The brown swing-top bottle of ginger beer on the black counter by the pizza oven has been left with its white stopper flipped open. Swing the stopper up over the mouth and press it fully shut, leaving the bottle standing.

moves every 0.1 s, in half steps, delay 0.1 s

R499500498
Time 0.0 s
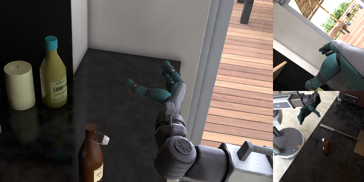C536 R519624439435487575576494565093t515490622i521603619m504605623r487605619l472601598e555643387

R497506503496498495500t500504500i500497501m500496500r500496500l500498501
R494518508491496489500t500507500i500494502m500493500r500493500l500495503
R492530515486494483500t500510500i500491503m500490500r500490500l500493504
R490538519480492480500t500510500i500490503m500489500r500490500l500493503
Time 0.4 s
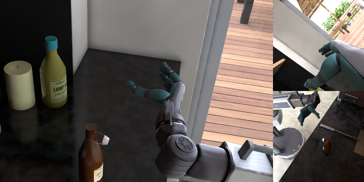C536 R518628441432495573574493567086t515497622i521598621m504598623r488598620l472597601e556643388

R490542519478490477500t500511500i500489502m500489500r500490500l501493503
R491546518477490475500t500511500i500489501m500489500r500490500l501493503
R490548513478488477500t500510500i500489501m500489500r500489500l500494502
R491548511478486477500t500507500i500490500m500489500r500489500l500493502
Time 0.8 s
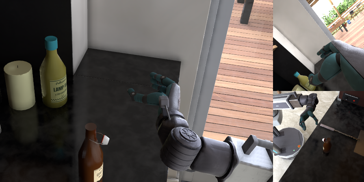C536 R516638445428518567567493574058t515510622i521583623m504584623r488585620l472588605e558642392

R492550506478486477500t500506500i500491500m500493500r500490500l500492502
R493550504478486477500t500505500i500498500m500495500r500496500l500493502
R494552500478484480500t500506500i500498500m500496500r500496500l500493502
R495554497478482480500t500500499i500496500m500498500
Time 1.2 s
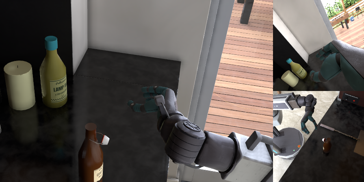C536 R515650446426539555558495581044t515518622i521577623m504576623r488576620l472579607e561642395

R496558495478480480500t501515496i499486498m500493498
R495558491479480481500t500498500i500499500m500499500
R497560487479480484500t500499501i500503500
R497562484479478484500t499496502
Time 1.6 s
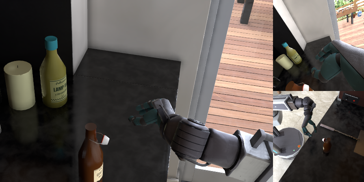C536 R514662444426556537546502589037t515521622i521572623m504573623r488574620l472576607e565644399

R497560484480478485500
R499554483481480487500t500501500
R499544483485484492500
R498536486489488493500
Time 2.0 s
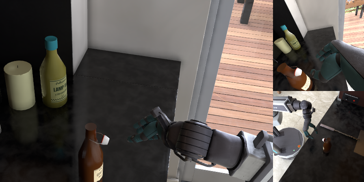C536 R514674440427566519533511594038t515521622i521574623m504574623r488574620l472576607e568648402

R498524491493492495500
hold
hold
hold
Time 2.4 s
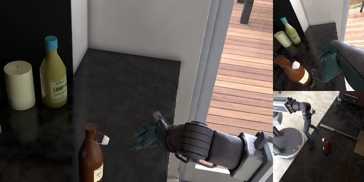C536 R514677439428568514530513594038t515521622i521574623m504574623r488574620l472576607e569649403

hold
hold
R497500497
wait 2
R496502498t500501500m500499500r500498500l500499500
R486510499500498503500t500504500i500497500m500496500r500495500l500496500
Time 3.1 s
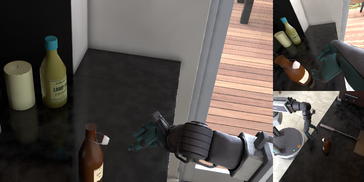C536 R514677439428568514530513594038t515521622i521574623m504573623r488574620l472576607e568649403

R473520499501498507500t500508500i500494500m500493500r500492500l500492500
R463524500502498509500t500510500i500491500m500490500l500492500
R457524502502498509500t500505500i500490500m500495500r500494500l500493500
R454522502502496509500t500504500i500495500m500495500r500495500l500495500
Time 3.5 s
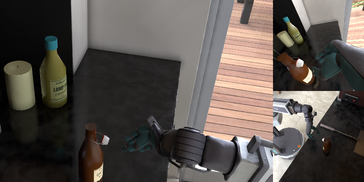C536 R509681439424564514528513595021t515529622i521567623m504565623r488566620l472568608e566653403

R454520502501496510500t500501500i500499500m500499500
R457514502501498510500t501512496i500495499m500496499
R460510502502498509500t500501500i500499500m500499500
R466506503502498506500t500503499i500498500m500498500
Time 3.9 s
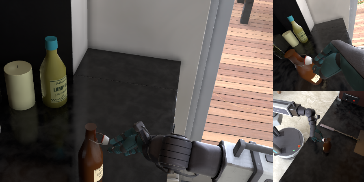C536 R499685440420559513526514596010t516536621i521561622m504561623r488562620l472564608e560658404

R474500501501498504500t501512495i500493498m500496498
R489490499500500500500t500501500i500499500m500499500
R502480499499500496500t499495502i500502500m500501500
R509470498498498491500t499491504i500505501
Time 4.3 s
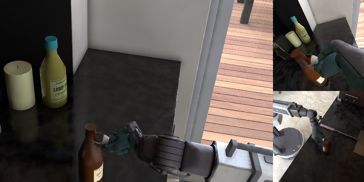C536 R496683440419558512525514596007t515538620i521560622m504560622r488562620l472564608e556657405

R507462496498498488500
R502460499500500487500i500501500
R494458500500500487500t501500500i500499500
R487460500500498487500
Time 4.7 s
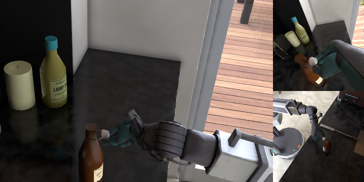C536 R497677440424564511525513596014t514532623i521562623m504561622r488562620l472564608e555650405

R480462501498498486500
R473466502498500486500
R469472503498500488500
R469480503499500490500
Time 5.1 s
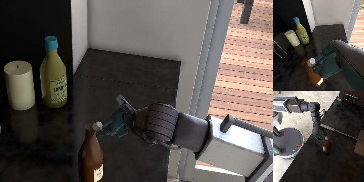C536 R492668441431572510526512596014t515533623i521562623m504561622r488562620l472564608e546639406

R473486502499500493500
R482486500499500496500t500501499
R492484499
R495476504
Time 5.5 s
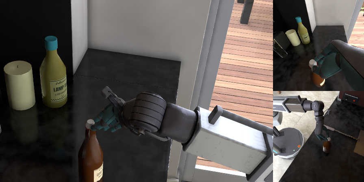C536 R488666441434574509526512596013t515533622i521562623m504561622r488562620l472564608e541636407

R495472509
R491480518
R491494521
R493500514
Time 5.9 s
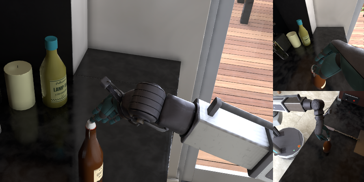C536 R487661445434574509526512596012t515534622i521561623m504561622r488562620l472564608e539631410

R497500503
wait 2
R499502498
R499506498
R499510498
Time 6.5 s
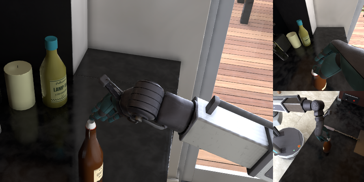C536 R487662445434574509526512596012t515534622i521561623m504561622r488562620l472564608e539632411

R497510497
R497510497
R496512498t499500501
R496514498t497499501
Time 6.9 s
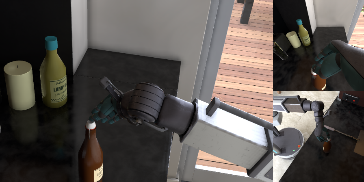C536 R487663445433574509526512596012t518535621i521561623m504561622r488562620l472564608e539633410

R496500498
Rt493498501
Rt493498501
hold
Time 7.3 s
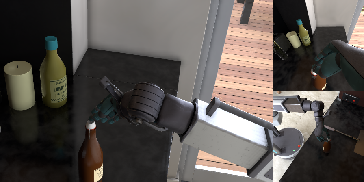C536 R487663445433574509526512596011t517535622i521561623m504561622r488562620l472564608e540632410

Rt494498501
hold
R499496498t494494500i500503500m500504500r500503500l500503500
R502482499t494490500i500506501m500507501r500506500l500506500
R510462497502500499500t495485499i500509500m500510500r500509500l501507500
R526444494t502489499i500511500m500510500r500510500l501508500
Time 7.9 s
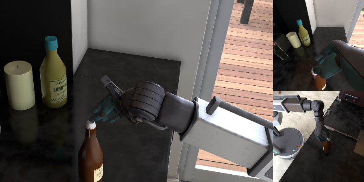C536 R488660445434574509526512596023t511528622i521566623m504566623r488566620l472568608e540629410

R540430492t504491500i500511500m500511500r500511500l501508500
R548424491t504492500i500511499m500511500r500511500l500510499
R546426493t502491500i500511499m500511500r500511499l500511498
R540432492t501490500i500511499m500511500r500511499l499512497
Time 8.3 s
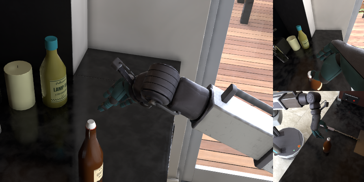C536 R496645444434574509526512596049t514515622i521579623m504580623r488580620l473579607e548616409

R533444493t500489500i500511499m500511500r500511500l499511497
R526456494t500488500i500511499m500511500r500510500l499510496
R515472496t500488500i500510498m500511500r500508500l500508497
R506488498t500489500i500510498m500511500r500510500l500508496
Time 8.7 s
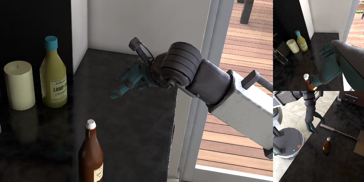C536 R503634443434574509526512596077t515502622i521594622m504594623r487594619l472593603e553609408

Rt500490500i500508498m500509500r500511500l500507496
Rm500506500
Ri500503499
hold
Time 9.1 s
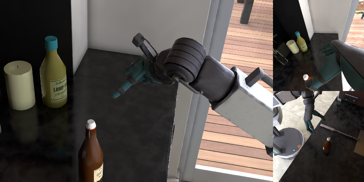C536 R504634443434574509526512596093t515490622i521603619m504604623r487605619l472601599e554608408

hold
hold
hold
hold
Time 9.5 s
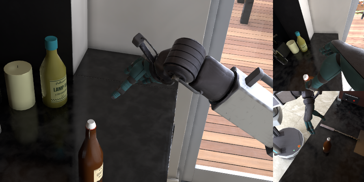C536 R504634443434574509526511596093t515490622i521604619m504605623r487606619l472601598e554608408

hold
hold
hold
hold
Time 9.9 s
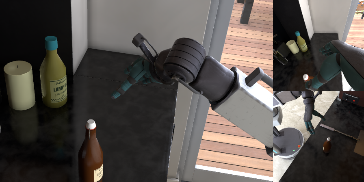C536 R504634443434574509526511596093t515490622i521604619m504605623r487606619l472601598e554608408

done
